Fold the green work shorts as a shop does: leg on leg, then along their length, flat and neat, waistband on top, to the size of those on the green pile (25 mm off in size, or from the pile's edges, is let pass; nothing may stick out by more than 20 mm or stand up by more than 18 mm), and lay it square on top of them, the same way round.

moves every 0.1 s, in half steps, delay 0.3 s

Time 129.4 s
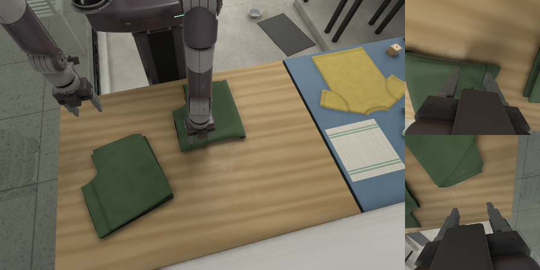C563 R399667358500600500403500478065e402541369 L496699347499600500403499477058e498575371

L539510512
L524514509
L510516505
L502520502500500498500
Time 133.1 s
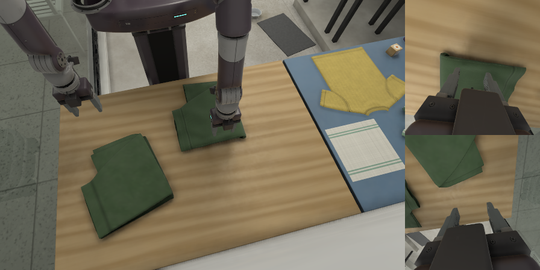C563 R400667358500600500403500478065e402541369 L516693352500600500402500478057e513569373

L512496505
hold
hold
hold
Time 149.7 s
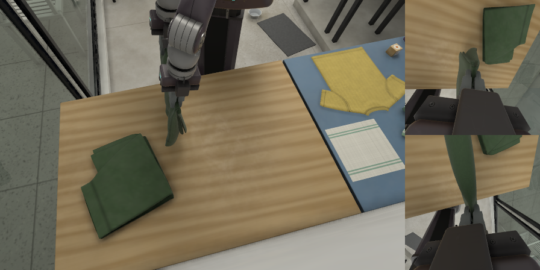C563 R463640397479598495405479477009e467527441 L475640346480598495405480478009e517542397

R498490502 L498488502e500498502
Le500502500
R502498502
L502498502
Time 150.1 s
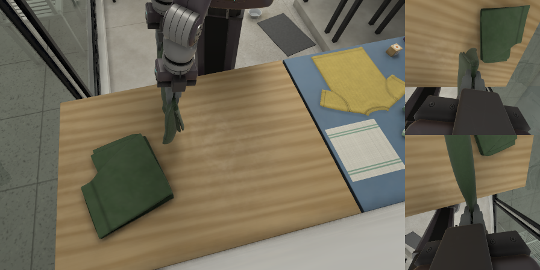C563 R462636397479598495405479478009e466525442 L474636346480598495405480478009e517541398

hold
hold
hold
R502498504 L504498502
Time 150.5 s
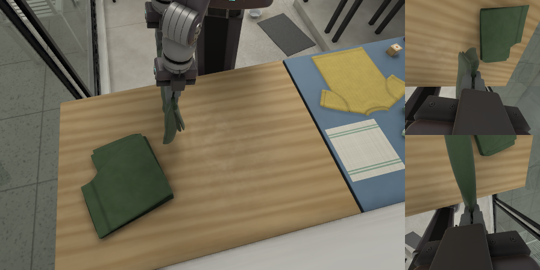C563 R462636397479598495405479477009e466525442 L474636346480598495405480478009e517541398

hold
R502498502
R502498502
hold
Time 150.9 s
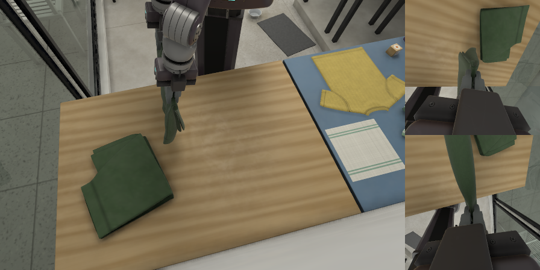C563 R462636397479598495405479477009e466525442 L475636346480598495405480478009e517541398

R502498502500500498500
hold
hold
hold
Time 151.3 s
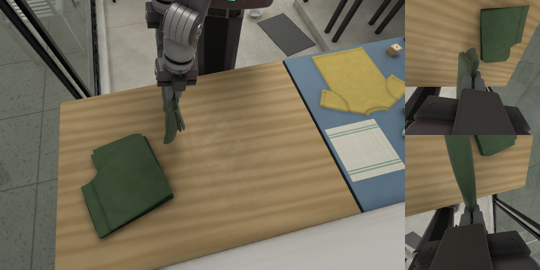C563 R463636397480598495405479477009e466525442 L475636346480598495405480478009e517541398

hold
hold
hold
hold
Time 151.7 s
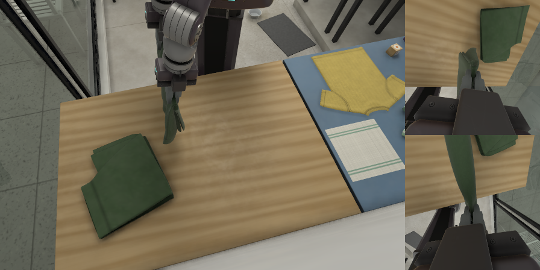C563 R463636397480598495405479477009e466525442 L475636346480598495405480478009e517541398

hold
hold
hold
B502498500
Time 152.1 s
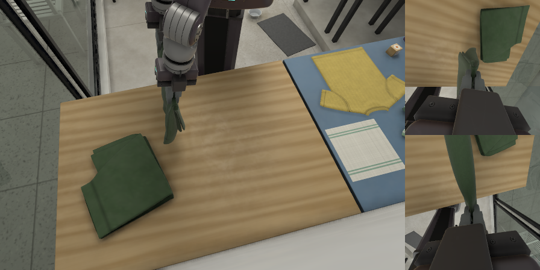C563 R463636397480598495405479478009e466525442 L475636346480598495405480478009e517541398

B507493500
B515486500
B523478500
B531471500
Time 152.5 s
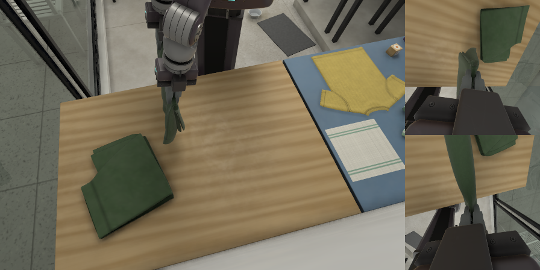C563 R462636396480598495405479478009e464525441 L474636345480598495405479478009e516541397

B537465500
B541460500
B544458500
B546457499
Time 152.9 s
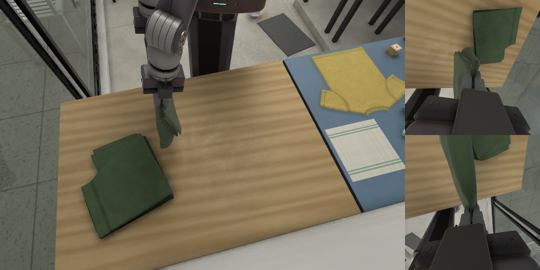C563 R450636388480598495405479478009e450525431 L462636337480598495405479478009e501541386

B547456499
B545457500
R500498504 B541460500
B537465500
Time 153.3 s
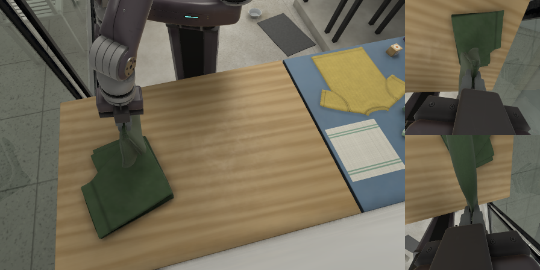C563 R426636372480598495405479478009e427525415 L438636321480598495405480478009e478541371

L504494508 B531471500
R508496506500500502500 B524477500
R508496504 B517484500
B509492500
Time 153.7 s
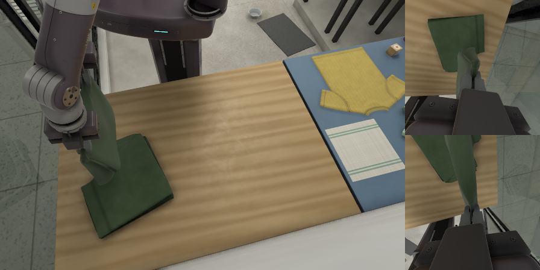C563 R404636356480598495405480478009e408525402 L415636305481598495405480478009e459541358

hold
hold
hold
hold
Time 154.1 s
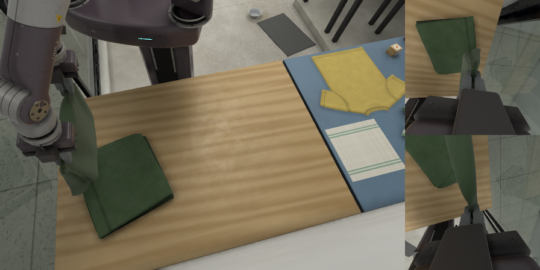C563 R399636353480598496405479478009e403525399 L410637302480598495405480478009e454540354

hold
hold
hold
hold
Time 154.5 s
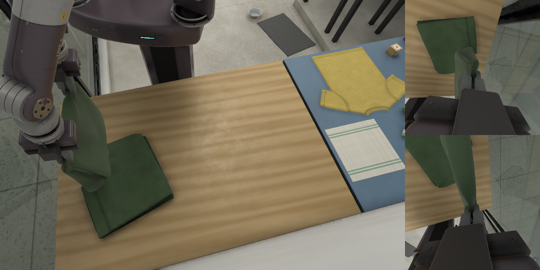C563 R400636353479598495405479478009e403525398 L411636302480598495405480478009e454541354

hold
hold
hold
hold
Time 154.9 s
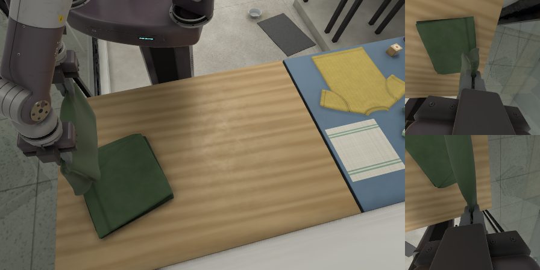C563 R399636353480598495405479478009e403525398 L411636302480598495405480478009e454541354

hold
hold
hold
hold
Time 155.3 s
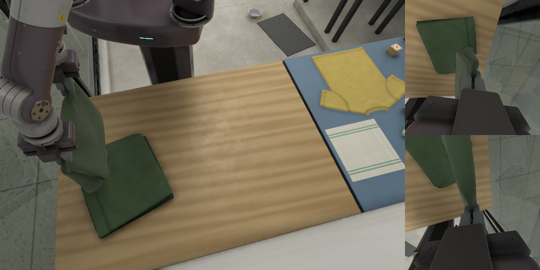C563 R399636353480598495405479478009e403525398 L411636302480598495405480478009e454541354

hold
hold
hold
hold
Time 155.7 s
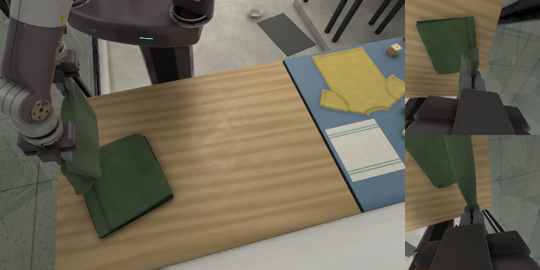C563 R399636353480598495405479478009e403525398 L411636302480598495405480478009e454541354

hold
hold
hold
hold
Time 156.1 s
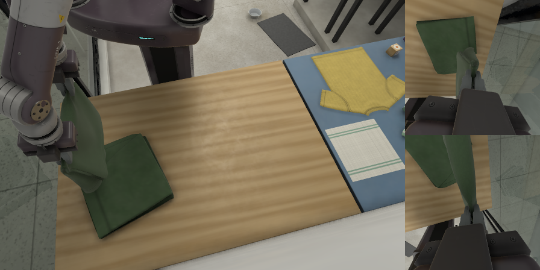C563 R399636353480598495405479478009e403525398 L411636302480598495405480478009e454541354

hold
hold
hold
hold
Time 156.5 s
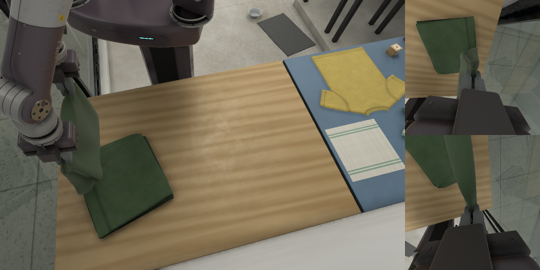C563 R399636353480598495405479478009e403525398 L411636302480598495405480478009e454541354

hold
hold
hold
hold
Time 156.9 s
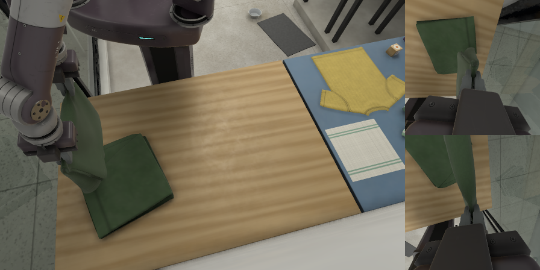C563 R399636353480598495405479478009e403525398 L411636302480598495405480478009e454541354

hold
hold
hold
hold
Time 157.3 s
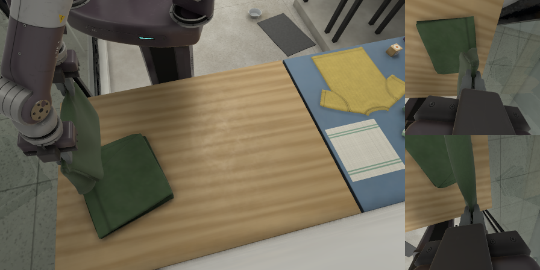C563 R399636353480598495405479478009e403525398 L411636302480598495405480478009e454541354

hold
hold
hold
hold
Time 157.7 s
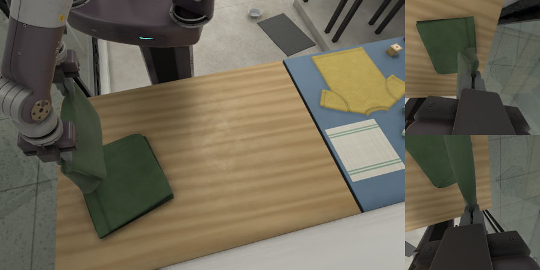C563 R399636353480598495405479478009e403525398 L411636302480598495405480478009e454541354

hold
R498498498 L500498498
R496498492500498502500 L500498494500498502500
R493498486498496504500 L499496488498496504500
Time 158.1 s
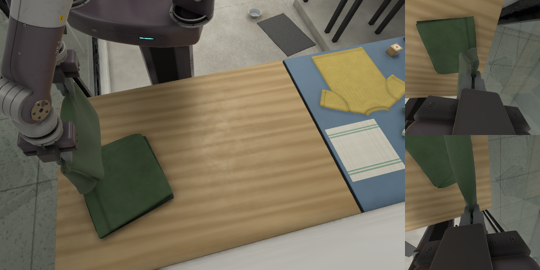C563 R399636353480598495405479478009e403525398 L411636302480598495405480478009e454541354

R491498480498496504500 L497496482498496504500
R487500477498496504500 L497498478498494504500
R485500473496494504500 L495500476498494506500
R484498467496492506500 L495498472496494506500
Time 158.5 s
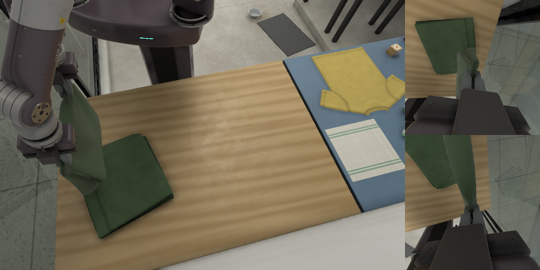C563 R398636350478597495406477476009e402526396 L411636300479598494405478476009e454542353

R480500463498492506500 L494498468496492506500
R478500459496492506500 L494500464496490508500
R478500455494490508500 L492500460496490508500
R478498453496490508500 L492498460496490508500
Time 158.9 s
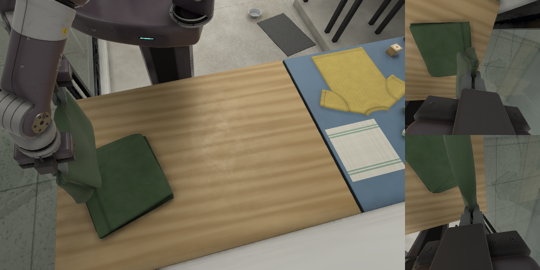C563 R394637343475597492408474472009e402528391 L409637294476597492407474472009e454546350

R476498453496490508500 L492500460496490508500
R476500453494490508500 L492500460496492508500
R476500455494490508500 L492498460496492508500
R478498457496490508500 L494498462496490508500
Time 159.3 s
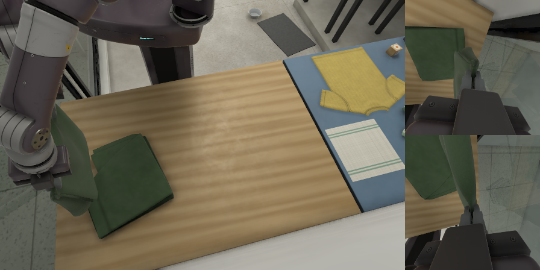C563 R389637333471595489411469466009e401531386 L407637284471595488412468466009e454552345

R480498461496492508500 L494498466496492508500
R482498467496492506500 L495498472496492506500
R487498471496492506500 L497498476496492506500
R489498477498494506500 L497498480
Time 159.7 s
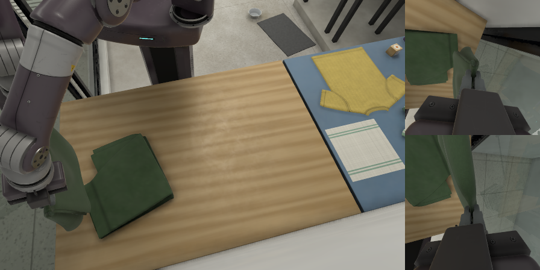C563 R383638322467593484416463461009e400535380 L406638275467593484416463461009e455559342

R489498481498496504500 L497498482498496504500
R491498486498496502500 L497498486498496504500
R496496490 L500496492
R498498496 L500496498498498502500
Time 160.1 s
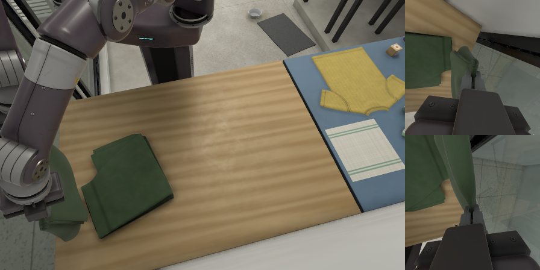C563 R380638315464591481419459457009e399537377 L404638269464591481419459457009e455564339

R500498500500500502500
hold
hold
hold
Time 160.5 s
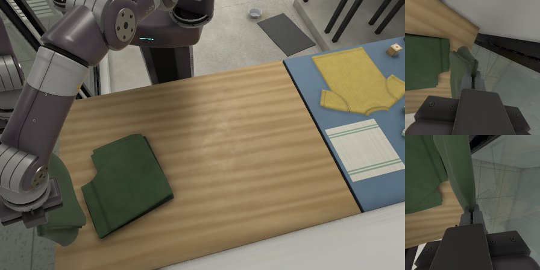C563 R379638313464591480420458457009e399538376 L404638267463591479421458456009e455565339

hold
hold
hold
hold
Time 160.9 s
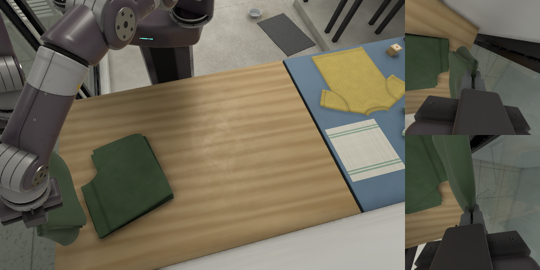C563 R379638313463591480420458456009e399538376 L404638267463591479421458456009e455565339

hold
hold
hold
hold
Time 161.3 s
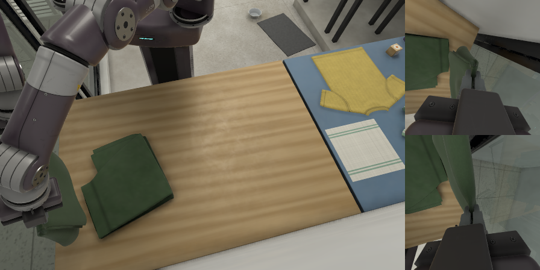C563 R379638313463591480420458457009e399538376 L404638267463591479421458456009e455565339

hold
hold
hold
R500502504 L502502504
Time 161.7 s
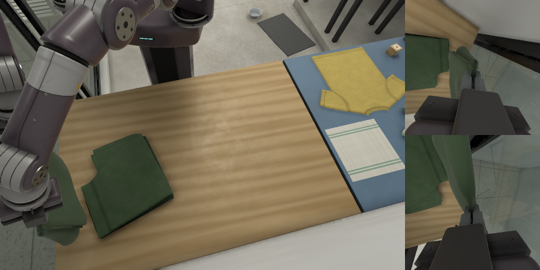C563 R379638313463591480420458457009e399538376 L404638267463591479421458456009e455565339

R502508504498498502500 L502508504500500502500
R502514504 L504514504
R504518504498500504500 L504516504498500504500
R504522506496500506500 L506522506
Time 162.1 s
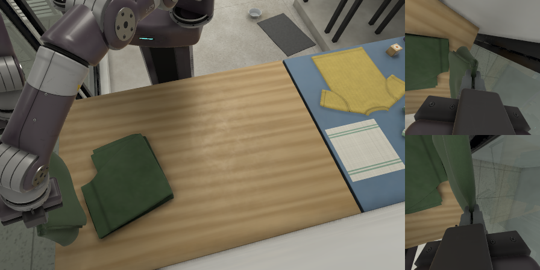C563 R379639314463591480420458456009e399539376 L404639267463591479421458456009e455565339

R506526508 L508526508498500504500
R510530509496500504500 L510528509496500506500
R514532509496500506500 L514530509496500506500
R519532511 L521532511498500504500
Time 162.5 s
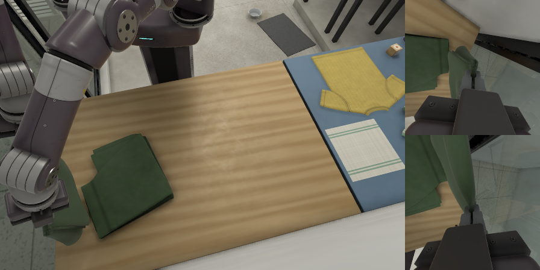C563 R380645314460589478422455457009e400542375 L405645268461589479422455457009e456566339

R521532513498500504500 L523532513498500504500
R523530515496500504500 L523530515498500504500
R525528517498498504500 L525528517498500504500
R525526517498498504500 L527524517498500504500
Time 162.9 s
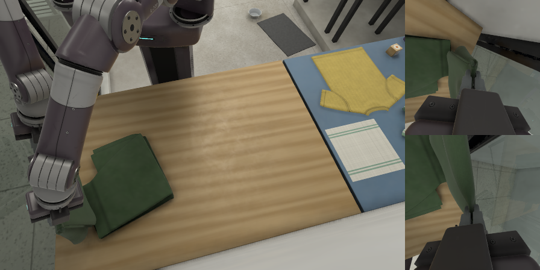C563 R383653316457587477423451458009e403548373 L409653270457587477423451458009e458566338

R527526517498500504500 L527526517498500504500
R527526517498500504500 L527526517
R527524519498500502500 L529524517498500502500
R529522519496500502500 L531522518498500504500
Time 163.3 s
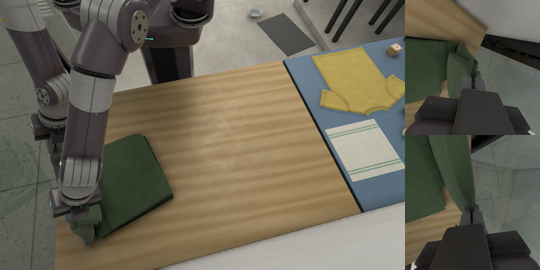C563 R389659319454585475425448458009e408553373 L414659273455586476425449459009e461566338

R531522518 L531520520498500504500
R531520520498500504500 L531520518498500502500
R531520518 L531520518498500502500
R529522519 L531520518498500502500
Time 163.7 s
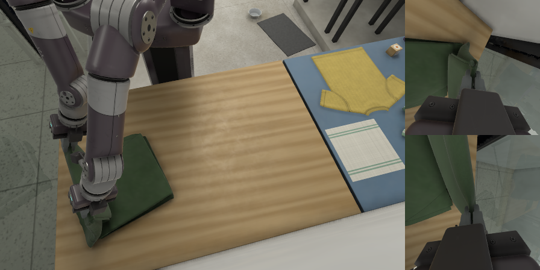C563 R395665323453584474426446460009e413557374 L421665277453584475426446459009e465567339

R529522519498500502500 L529520519498500502500
R525520517 L525518517498500502500
R523518515 L523518515
R519514513500498502500 L519514511500500502500
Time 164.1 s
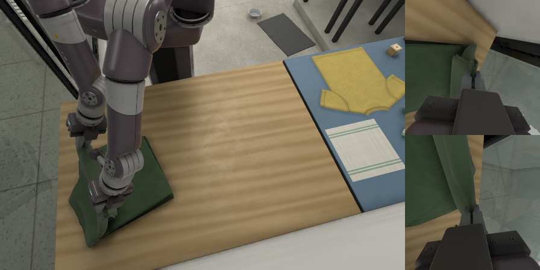C563 R401669326451583473427444460009e418562375 L427669280451583474427445460010e469569340

R513512511 L514512509
R510508509 L510508507498500502500
R506506508498500500500 L508506508
R502502504 L504502506
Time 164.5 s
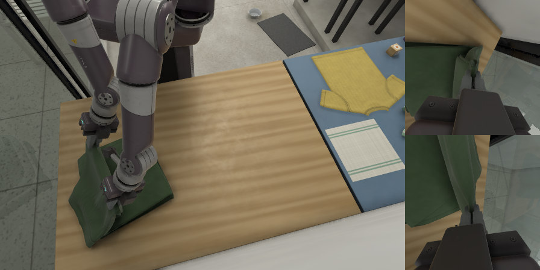C563 R406673329450582472429443460009e422565375 L431673283450583474428444460010e472571341

hold
R500498502
hold
hold
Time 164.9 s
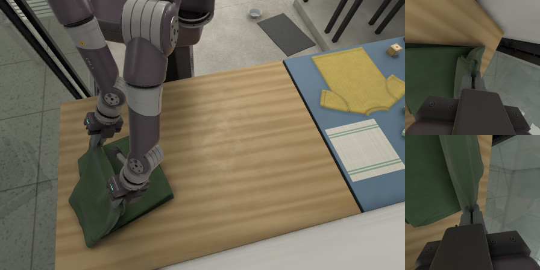C563 R407675329450582472429442460009e423566376 L433675283450582473428443461010e472572341

hold
hold
L498496502
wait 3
R502502506500502502500 L502502506
R508506508 L506506508
R514512509 L512510509498498502500
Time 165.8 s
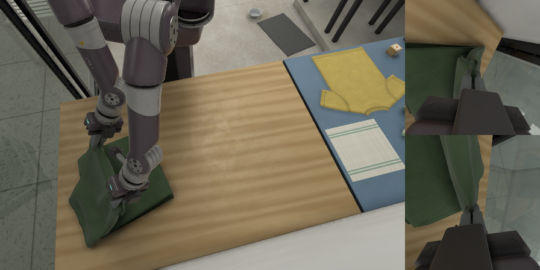C563 R407675329450582472429442460009e423566376 L433675283450582473428443461010e472572341

R517516511498500502500 L519514511
R521518515 L523520513498500504500
R523522517498500502500 L523524515498500504500
R525524517 L523524515498500502500
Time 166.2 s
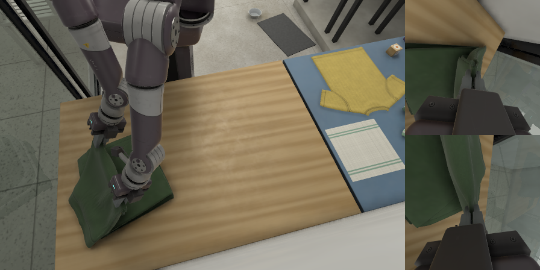C563 R410678331448581472429441461009e425569376 L435677285449582472429442461009e474574342

R525526517498500502500 L525524515498500502500
R523526517498500504500 L525524517498500504500
R523524515 L525524515496500504500
R525524515498500502500 L525526515
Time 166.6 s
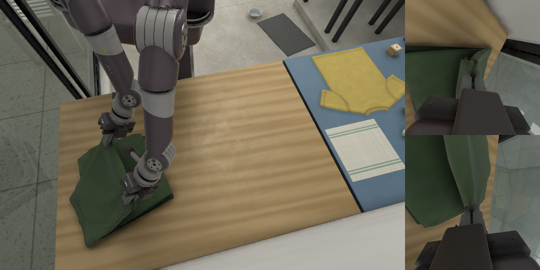C563 R415683334447580471430440462009e430575377 L440682287447580471430440461010e478579343

R525526517 L525526517498498502500
R525524517498500502500 L525524517
R525522517 L525522515498500502500
R521520515500500502500 L523520515
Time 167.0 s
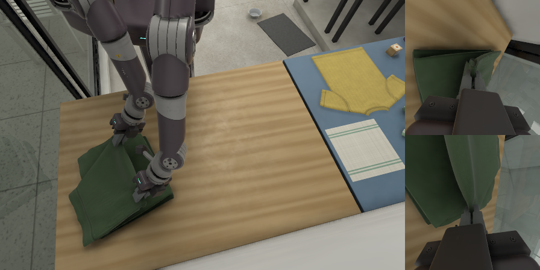C563 R421689337445578470432437463009e435582379 L446689291445578470432437462010e482584344

R517518513 L519516513498500502500
R513512511498500500500 L512510509
R508506508 L508506508
R504502506 L504502506
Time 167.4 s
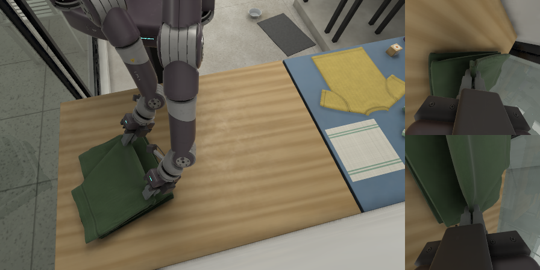C563 R426694340443577470433436463009e440587380 L451694294444577469433436463010e486589345

hold
hold
hold
hold
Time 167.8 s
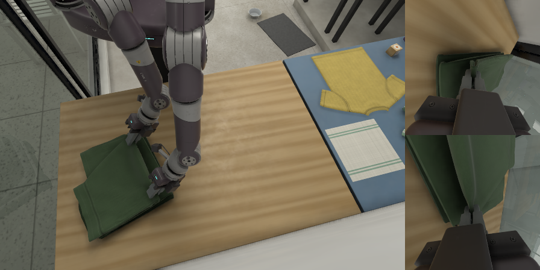C563 R428696341444577469433436464009e441589381 L453695295444577469433436463010e487590346

R498498502
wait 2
R500500504 L502500504
R502502506 L504502504
R504504506 L506504506
R506504508 L508504506
R508506508 L508506506
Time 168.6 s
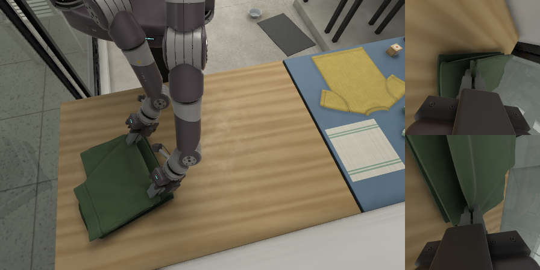C563 R428696341443577469433436464009e441589381 L453696295444577469433436463010e487590346

R508508508 L506508506500502500500
R506508508 L506508508
R506508508500498500500 L508506508
R504506506 L506504506
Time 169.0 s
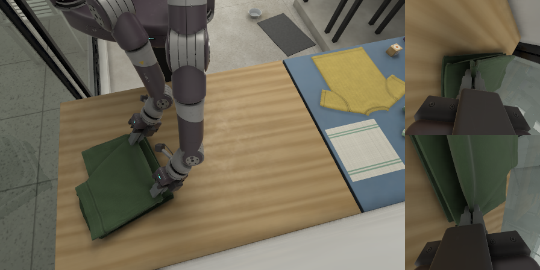C563 R430698342443576469433436464009e442591382 L455698296443577470433436463010e488592346

R502504504 L504504504
hold
L500500502
R500498504
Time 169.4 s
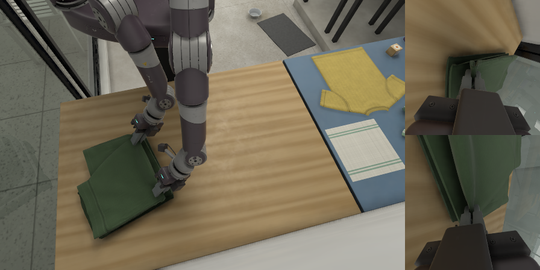C563 R431700342443576469433435463009e443593383 L457700296443576470433435463010e489593346

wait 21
R498498502502500500510 L498498500500498498510
R496496500502502500513 L496496498500498498512
R494492498 L494492498
R494492498498500500506 L492492500498500500506
